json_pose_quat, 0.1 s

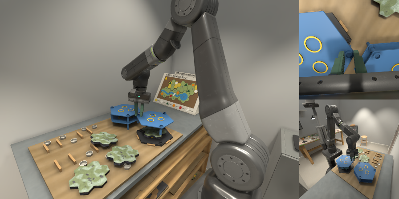R 552 -36 134, 1 1 -100, 80 60 2, 19. Base. Camera -3 402 458, 70 -64 -32, -66 -75 5
{"arm": {"position": [0.552, -0.036, 0.134], "rotation": [0.005, 0.447, 0.894, 0.007], "gripper": 0.019}, "base": [0.000, 0.000, 0.000]}

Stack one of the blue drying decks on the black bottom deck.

{"arm": {"position": [0.549, -0.037, 0.106], "rotation": [0.003, 0.447, 0.894, 0.004], "gripper": 0.000}}
